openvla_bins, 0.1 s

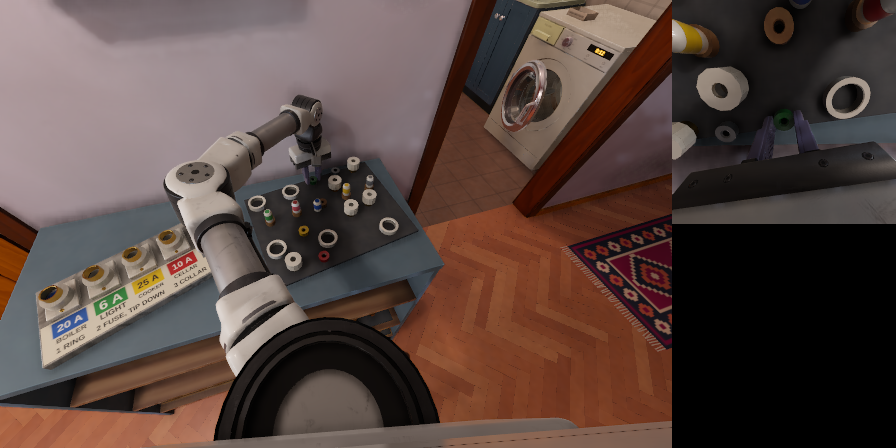R -74 -145 845, 0 60 80, -87 39 -30, 26. Base. Camera 1418, 0 -60 -80

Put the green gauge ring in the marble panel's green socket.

128 126 125 128 128 128 40 128 128 128
